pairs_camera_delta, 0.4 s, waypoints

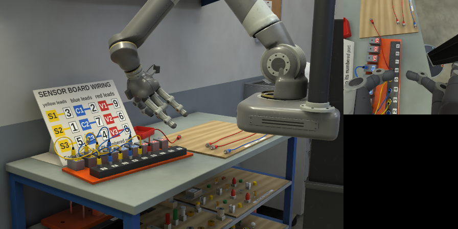R -57 5 1565, 36 78 52, 69 16 -71, 24, tips 0 -25 158, 30 124 157, 0 23 160, -30 122 159. Base. Camera 506, 1 -98 -20

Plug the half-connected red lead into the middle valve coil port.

position x=+18 y=-55 z=+43 rotation rx=-12.9 ry=+13.6 rz=+20.5 grip=+1 thumb thumb_x=+0 thumb_y=+0 thumb_z=+0 index index_x=+0 index_y=-1 index_z=+0 middle middle_x=+0 middle_y=+1 middle_z=-1 ring ring_x=+0 ring_y=+3 ring_z=-3 | base forward=+0 left=+0 turn_left=+0.0
